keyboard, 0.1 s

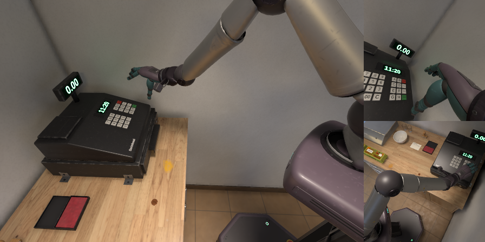R -189 379 651, -53 80 27, -68 -59 43, 96, tips 15 -12 123, 21 106 124, 4 106 125, -13 107 122, -28 104 102. Camera 651, -1 66 75, 100 2 0

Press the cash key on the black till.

> a6 f10 w4 q3 j1
